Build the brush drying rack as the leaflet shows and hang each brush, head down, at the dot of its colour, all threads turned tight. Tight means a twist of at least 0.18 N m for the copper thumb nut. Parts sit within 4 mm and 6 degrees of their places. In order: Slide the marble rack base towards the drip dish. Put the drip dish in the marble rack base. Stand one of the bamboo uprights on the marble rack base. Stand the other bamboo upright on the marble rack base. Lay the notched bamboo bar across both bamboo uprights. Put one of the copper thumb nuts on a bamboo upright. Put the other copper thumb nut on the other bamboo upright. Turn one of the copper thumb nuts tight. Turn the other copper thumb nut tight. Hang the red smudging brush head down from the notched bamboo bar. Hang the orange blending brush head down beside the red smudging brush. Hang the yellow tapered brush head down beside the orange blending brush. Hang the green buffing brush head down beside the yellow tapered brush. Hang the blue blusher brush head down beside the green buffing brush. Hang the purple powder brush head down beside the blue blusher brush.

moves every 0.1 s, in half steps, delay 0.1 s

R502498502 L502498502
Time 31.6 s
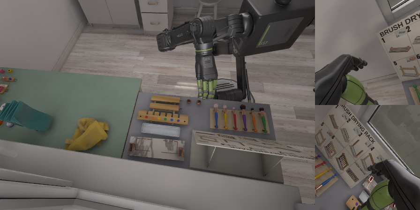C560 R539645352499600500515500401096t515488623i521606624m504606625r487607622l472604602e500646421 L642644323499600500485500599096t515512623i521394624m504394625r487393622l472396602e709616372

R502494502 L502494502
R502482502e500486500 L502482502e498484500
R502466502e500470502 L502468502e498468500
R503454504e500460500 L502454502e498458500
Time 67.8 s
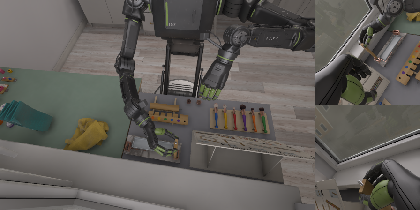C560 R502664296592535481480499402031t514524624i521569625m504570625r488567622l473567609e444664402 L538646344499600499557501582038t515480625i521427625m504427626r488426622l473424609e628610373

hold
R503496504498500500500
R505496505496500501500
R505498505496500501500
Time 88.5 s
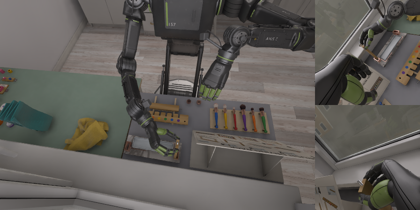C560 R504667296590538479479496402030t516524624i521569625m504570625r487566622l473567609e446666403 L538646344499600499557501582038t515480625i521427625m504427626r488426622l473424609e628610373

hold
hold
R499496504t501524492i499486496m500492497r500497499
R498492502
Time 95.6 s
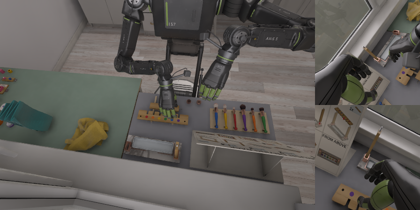C560 R506688346518598496481499402044t515518624i521576625m504576625r487576622l473578609e442671411 L538646344499600499557501582038t515480625i521427625m504427626r488426622l473424609e628610373

R515540546508498537500
R515540544507498535500e534502483
R515542544507498535500e536502484
R515540542505500536500e539504488
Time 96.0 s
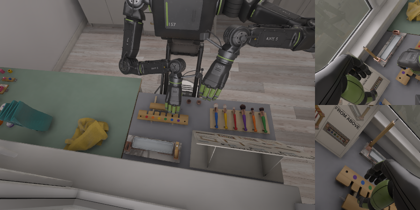C560 R508696355494600500483499402044t515518624i521576625m504576625r487576622l473578609e447671409 L538646344499600499557501582038t515480625i521427625m504427626r488426622l473424609e628610373

R514536538505500532500
R508526529506498523500
R505516521504498514500
R502506512501500506500
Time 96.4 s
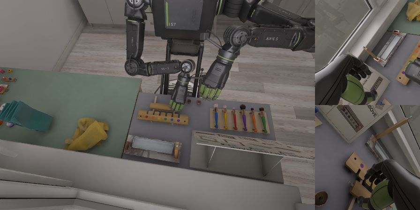C560 R510704362472596504483499401044t515518624i521576625m504576625r487576622l473578609e456673407 L538646344499600499557501582038t515480625i521427625m504427626r488426622l473424609e628610373

R499500504500500502500
hold
hold
R498504500
R498514500500502500500
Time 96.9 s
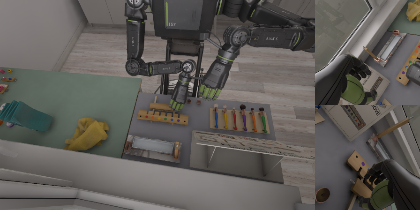C560 R510704362471596504483499401044t515518624i521576625m504576625r487576622l473578609e456673407 L538646344499600499557501582038t515480625i521427625m504427626r488426622l473424609e628610372

R498524500
R498530500
R497528505
R497524507500502500500
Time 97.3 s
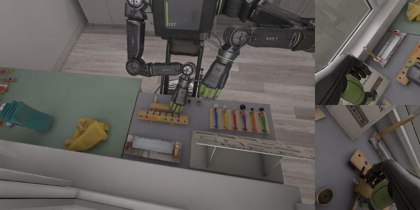C560 R510709362471596505482500402044t515518624i521576625m504576625r487576622l473578609e456674409 L538646344499600499557501582038t515480625i521427625m504427626r488426622l473424609e628610373

R499514506
R501506506
R501502504
hold
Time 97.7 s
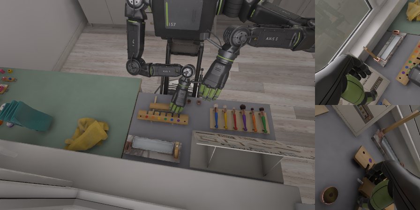C560 R510713363471596505481499402044t515518624i521576625m504576625r487576622l473578609e456675410 L538646344499600499557501582038t515480625i521427625m504427626r488426622l473424609e628610373

Rm501499500
hold
Rt500505500i500495500m501495500r500495500l500496500
hold
Rt500505500r500494500l500496500
Rt500504500i500496500m500496500r500494500l500496500
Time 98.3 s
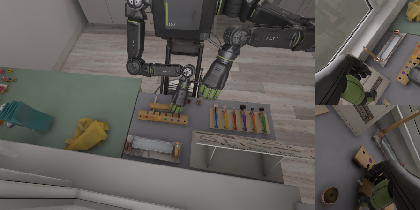C560 R510713363471596505481499402036t515522624i521572625m504573625r487572622l473575609e456675410 L538646344499600499557501582038t515480625i521427625m504427626r488426622l473424609e628610373

Rt500499500i500496500m500496500r500494500l500496500
Rt500499500i500501500m500496500r501500500l500495500
Rt501509498i500498499m500499500r501498499
Rt502524494i500491498m500498499r500497499
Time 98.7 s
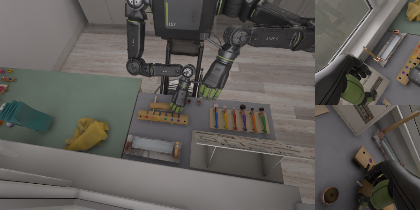C560 R510713363471596505482499402035t515520625i521570625m504570625r487569622l473570609e456675410 L538646344499600499557501582038t515480625i521427625m504427626r488426622l473424609e628610373

Rt503535488i500484496m500494498r500496499
Rt503535487i499482495m500492497r500496499
Ri499480494m500490497r501495499l500499500
R496492501
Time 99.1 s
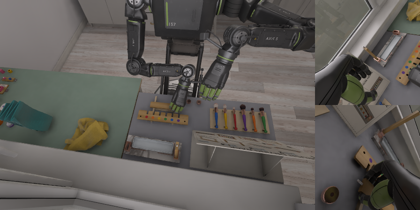C560 R510713363471596505482499402030t516526624i521570625m504571625r487568621l473568609e456675410 L538646344499600499557501582038t515480625i521427625m504427626r488426622l473424609e628610373

R494482499
R485464492499500492500t501529489i500481494m501491497r500496499
R473446484496500484500t500523493i500485496m501493498r500497499e462484492
R457436470494500477500
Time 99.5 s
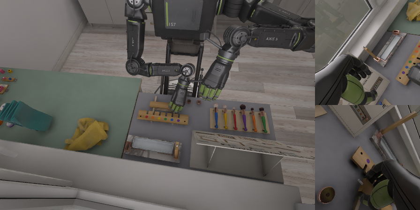C560 R508708362475597504482500402030t516526624i521570625m504571625r488567622l472568609e452673409 L538646344499600499557501582038t515480625i521427625m504427626r488426622l473424609e628610372

R444432462493500471500t500525492i499484496m500492498
R437430457493502467500t501528490i499482495m500491497
R435430455493502465500t501532488i500481494r500496499
R435430455492500463500t502533487i500480494m500490496
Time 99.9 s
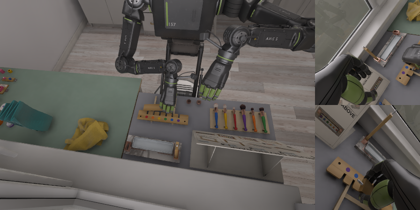C560 R497693353497600500481499402030t516525624i520570625m504571625r488567621l472568609e436669412 L538646344499600499557501582038t515480625i521427625m504427626r488426622l473424609e628610373

R435434455492500463500
R433438456492502463500
R433444456493502465500e443474527
R435446455493502465500
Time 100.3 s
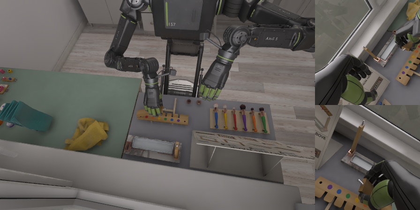C560 R484680342525597495481499402030t516526624i521570625m504571625r487567622l472568609e423664418 L538646344499600499557501582038t515480625i521427625m504427626r488426622l473424609e628610373

R435446455492502463500
R435448455492500463500
R435452455491500465500
R435460455493502465500
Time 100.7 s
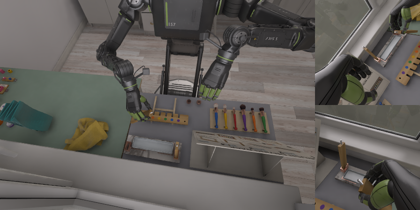C560 R471668332551586490481500402030t516526624i521570625m504571625r487567622l472568609e415659422 L538646344499600499557501582038t515480625i521427625m504427626r488426622l473424609e628610373

R437472457493502465500t501532488
R436486455493502465500
R437498457492502463500t500529490i499481495
R437504457492502463500t499523493i500485496m501492497r500497499
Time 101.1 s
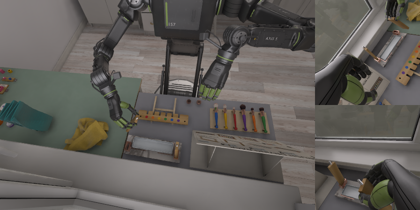C560 R458662321572568486480500402030t516526624i521570625m504571625r487567622l472568609e415659423 L538646344499600499557501582038t515480625i521427625m504427626r488426622l473424609e628610373

R439506457493502465500
R443510458493502467500
R448512461493502471500m500493498r500498500
R461510472494502477500t501526492
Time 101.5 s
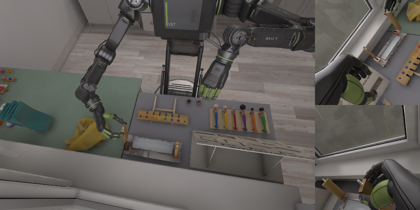C560 R447663313586548483480500402031t515525624i521570625m504571625r487567621l472568609e418660419 L538646344499600499557501582038t515480625i521427625m504427626r488426622l473424609e628610373

R475506482496502484500t502529490i499483495m500491497r500497499
R489504494t502527491i499484496
Rt501523493i499486496m501492497
hold
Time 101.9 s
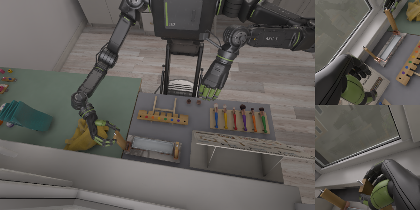C560 R441664308591536481479500402031t514525624i521570625m504571625r487568622l472568609e422660414 L538646344499600499557501582038t515480625i521427625m504427626r488426622l473424609e628610373

Rr501498500
hold
hold
R506498501502498498500
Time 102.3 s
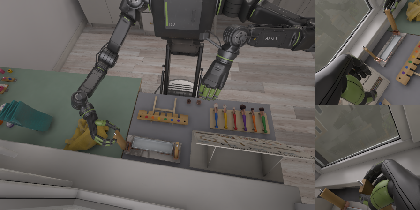C560 R441665308591537480479500402031t514525624i521570625m505571625r487568622l472568609e422660414 L538646344499600499557501582038t515480625i521427625m504427626r488426622l473424609e628610373

R510498500503496495500
R510500502503496495500
R507502503t502524493r500497499
hold
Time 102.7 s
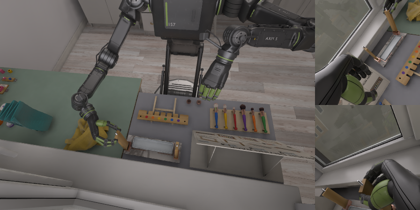C560 R442665308592535483481502402031t514525624i521570625m505571625r488568622l472568609e422659413 L538646344499600499557501582038t515480625i521427625m504427626r488426622l473424609e628610373

hold
hold
hold
R503498506
R503500506
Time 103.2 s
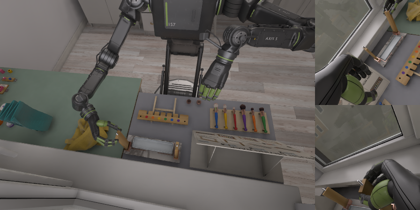C560 R443665308592535483481502402031t514525624i521570625m505571625r487567622l472568609e422660413 L538646344499600499557501582038t515480625i521427625m504427626r488426622l473424609e628610373

R501502506
R501504504
R500508502
R500510502
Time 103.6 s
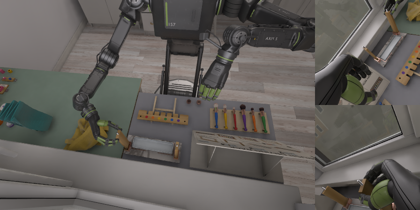C560 R443666309592535483481502402031t515525624i521570625m505571625r487567622l472568609e422660414 L538646344499600499557501582038t515480625i521427625m504427626r488426622l473424609e628610373

R501512504500498500500t502526492i500485496
R500496502500500500500t502531489i499482495m499491497
R502496502
Rt502530489
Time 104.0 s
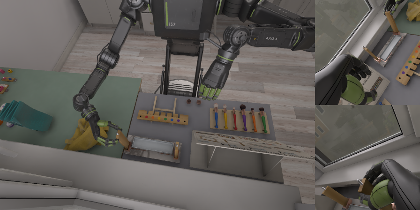C560 R443666308592534483481501402030t516525624i521570625m504571625r487567621l472568609e423660413 L538646344499600499557501582038t515480625i521427625m504427626r488426622l473424609e628610373

hold
hold
hold
R500496502502498500500t502533488i500480494m501489496r500497499
R500494502
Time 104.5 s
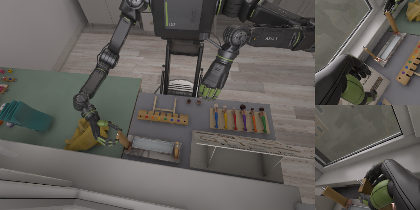C560 R443666308592534483481501402030t516525624i520570625m504571625r487567621l472568609e423661413 L538646344499600499557501582038t515480625i521427625m504427626r488426622l473424609e628610373

R500492502500500500500t502529490i500481495m501490497
R500490502t501523493i500485496m500492497r500499500
hold
hold
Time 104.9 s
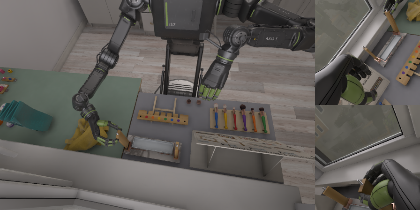C560 R443665308592534484482502402031t516525624i521570625m504571625r487567621l472568609e422660413 L538646344499600499557501582038t515480625i521427625m504427626r488426622l473424609e628610373

hold
R500498502498500500500
R500498502496500499500
hold
R502496502498502498500
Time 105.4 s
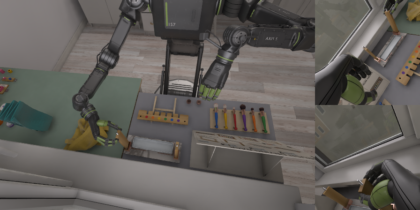C560 R443665308593534483482500402031t515525624i521570625m504571625r487567621l472568609e423660413 L538646344499600499557501582038t515480625i521427625m504427626r488426622l473424609e628610373

hold
R501498504498500500500
hold
R500498502
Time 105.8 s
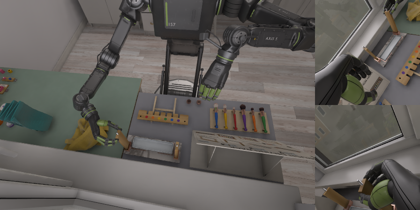C560 R443665308593533482481499402031t515525624i521570625m504571625r487567621l472568609e423661414 L538646344499600499557501582038t515480625i521427625m504427626r488426622l473424609e628610373

hold
R500500502
R501502504
R501504504
R500506502
R500508502
